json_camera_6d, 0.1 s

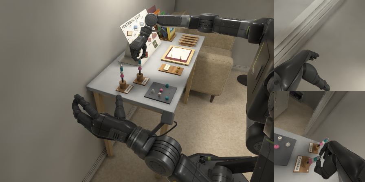R 14 -179 1024, 2 77 64, -72 45 -53, 7, tips 18 31 106, 18 63 108, 6 43 74, -10 40 66, -21 39 59. L -103 22 487, -41 -61 68, 86 -2 50, 96, tips 15 12 123, 21 -106 124, 4 -106 125, -13 -107 122, -28 -104 102. Base. Camera 662, -2 -77 -64
{"right": {"position": [0.014, -0.179, 1.024], "rotation": [0.694, 0.450, -0.562, -0.720, 0.453, -0.526], "gripper": 0.007, "thumb": [0.018, 0.031, 0.106], "index": [0.018, 0.063, 0.108], "middle": [0.006, 0.043, 0.074], "ring": [-0.010, 0.040, 0.066], "little": [-0.021, 0.039, 0.059]}, "left": {"position": [-0.103, 0.022, 0.487], "rotation": [0.295, -0.791, -0.537, 0.864, -0.020, 0.503], "gripper": 0.096, "thumb": [0.015, 0.012, 0.123], "index": [0.021, -0.106, 0.124], "middle": [0.004, -0.106, 0.125], "ring": [-0.013, -0.107, 0.122], "little": [-0.028, -0.104, 0.102]}, "base": [0.000, 0.000, 0.000]}

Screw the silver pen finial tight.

{"right": {"position": [0.013, -0.178, 1.023], "rotation": [0.803, 0.368, -0.469, -0.595, 0.522, -0.610], "gripper": 0.000, "thumb": [0.018, 0.036, 0.106], "index": [0.018, 0.057, 0.108], "middle": [0.006, 0.043, 0.074], "ring": [-0.010, 0.040, 0.066], "little": [-0.021, 0.039, 0.059]}, "left": {"position": [-0.104, 0.023, 0.487], "rotation": [0.296, -0.790, -0.537, 0.864, -0.019, 0.504], "gripper": 0.096, "thumb": [0.015, 0.012, 0.123], "index": [0.021, -0.106, 0.124], "middle": [0.004, -0.106, 0.125], "ring": [-0.013, -0.107, 0.122], "little": [-0.028, -0.104, 0.102]}, "base": [0.000, 0.000, 0.000]}
